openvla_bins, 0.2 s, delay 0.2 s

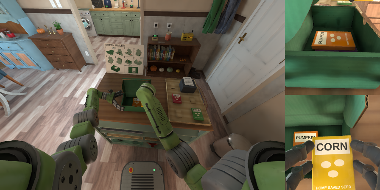R 27 24 701, 4 13 99, 100 5 -5, 54, tips 18 -35 147, 18 35 146, -18 39 147, -18 -39 147. L -143 47 792, 95 23 20, -6 77 -64, 126, tips 19 81 138, 18 -86 137, -18 -81 140, -18 79 141. Base. Head 0 50. Camera 1580, 0 -64 -77

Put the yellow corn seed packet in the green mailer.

112 130 151 128 128 128 109 128 128 128 128 128 128 128 127 127 128 129 128 128 128 128 128 128 128 255 128 128 128 128 128 128 128 128 128 128 128 128 128 128 128 128 128
